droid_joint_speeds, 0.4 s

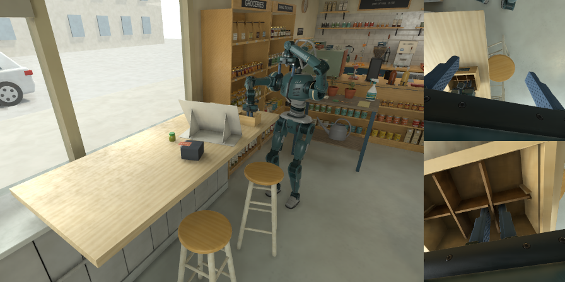R joints 97 8 -103 56 103 -84 30, 578 -47 1061, 0 1 -100, -28 96 1, 15. L joints 131 19 -71 92 -45 115 -90, 285 44 1393, 0 0 -100, 0 100 0, 110. Torso joints 485. Base. Camera 1977 1142 1739, -58 -69 -43, -76 65 -1

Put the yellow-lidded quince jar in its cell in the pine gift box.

[0.06, 0.00, 0.04, 0.00, 0.02, -0.07, 0.00, 0.86, 0.00, 0.00, 0.00, 0.00, 0.00, 0.00, 0.00, 0.00, 0.000, 0.000, 0.000, 0.000]
